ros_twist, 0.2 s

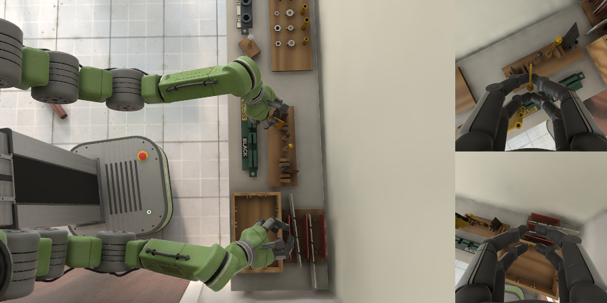R 619 -244 219, 66 12 -74, 18 -98 0, 12, tips 18 -14 147, 18 14 147, -18 14 146, -18 -14 146. L 653 80 114, 34 -24 -91, -58 -82 -1, 0, tips 18 4 146, 18 -7 146, -18 -5 145, -18 5 145. Camera 495 -158 1261, 2 14 -99, 99 -14 0

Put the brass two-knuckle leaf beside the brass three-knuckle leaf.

right_twist: {linear: {x: 0.000, y: 0.000, z: 0.000}, angular: {x: 0.00, y: 0.00, z: 0.00}}
right_gripper: {position: 0.011}
right_thumb: {thumb_x: 0.000, thumb_y: 0.000, thumb_z: 0.000}
right_index: {index_x: 0.000, index_y: 0.000, index_z: 0.000}
right_middle: {middle_x: 0.000, middle_y: 0.000, middle_z: 0.000}
right_ring: {ring_x: 0.000, ring_y: 0.000, ring_z: 0.000}
left_twist: {linear: {x: -0.032, y: 0.018, z: 0.002}, angular: {x: 0.00, y: -0.06, z: -0.76}}
left_gripper: {position: 0.000}
left_thumb: {thumb_x: 0.000, thumb_y: 0.000, thumb_z: 0.000}
left_index: {index_x: 0.000, index_y: 0.000, index_z: 0.000}
left_middle: {middle_x: 0.000, middle_y: 0.000, middle_z: 0.000}
left_ring: {ring_x: 0.000, ring_y: 0.000, ring_z: 0.000}
